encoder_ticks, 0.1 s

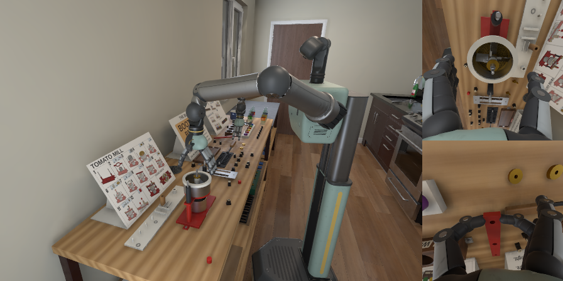R joints 91 90 -108 95 -70 5 20, 388 -559 45, 4 12 -99, 25 96 12, 22, tips 0 -21 128, 23 81 144, 0 19 129, -23 85 142. L joints 122 37 -130 85 -74 26 -61, 596 317 224, 0 2 -100, 97 -25 0, 126, tips 0 76 145, 23 -74 147, 0 -74 147, -23 -74 147. Torso joints 811. Base. Camera 469 1177 676, 7 -93 -36, -100 -8 1
3086,3070,820,3131,1248,2104,2275,22,0,-21,128,23,81,144,0,19,129,-23,85,142,3440,2466,569,3015,1209,2345,1349,126,0,76,145,23,-74,147,0,-74,147,-23,-74,147,811,0,0,2048

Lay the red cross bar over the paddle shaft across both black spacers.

3069,3113,817,3163,1271,2121,2262,8,0,-10,123,23,80,144,0,1,120,-23,89,140,3440,2465,569,3014,1209,2345,1349,126,0,76,145,23,-74,147,0,-74,147,-23,-74,147,811,0,0,2048
